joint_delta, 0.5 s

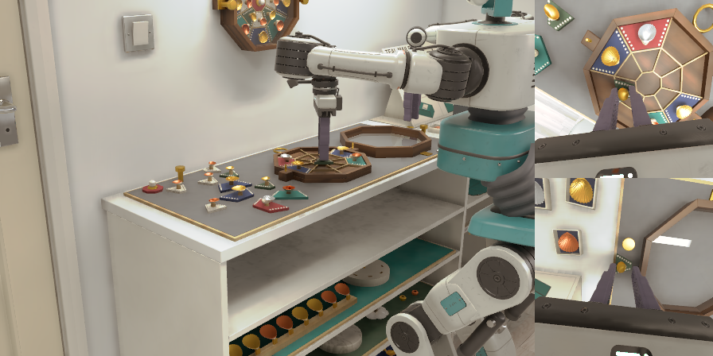R joints 101 57 -105 91 96 -84 -148, 493 -350 72, -1 0 -100, 0 100 0, 32. L joints 98 41 -102 108 94 -82 112, 434 166 65, 0 0 -100, 72 -69 0, 21. Torso joints 257. Base. Camera -613 1419 550, 67 -67 -32, -71 -71 -1

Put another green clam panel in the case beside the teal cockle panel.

R492499484497495524487500 L499500501499498502495494 T501 B500500500
